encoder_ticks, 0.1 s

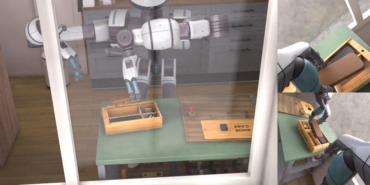R joints 120 72 -59 109 107 -79 -15, 661 -331 206, 0 0 -100, 58 82 0, 119, tips 21 -14 152, 30 130 154, 6 130 155. L joints 148 24 -99 105 78 -96 90, 728 -5 147, -14 15 -98, -95 -28 9, 51, tips 21 -23 153, 30 -94 155, 6 -95 154. Torso joints 285. Camera 2318 293 1002, -87 -15 -47, -15 99 -4
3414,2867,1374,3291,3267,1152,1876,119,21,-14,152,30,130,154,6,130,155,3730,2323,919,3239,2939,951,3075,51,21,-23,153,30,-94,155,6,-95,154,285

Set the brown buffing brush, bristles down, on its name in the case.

3414,2867,1375,3292,3267,1153,1878,119,21,-14,152,30,130,154,6,130,155,3722,2290,908,3216,2940,933,3118,36,24,-48,148,29,-77,151,6,-85,152,285
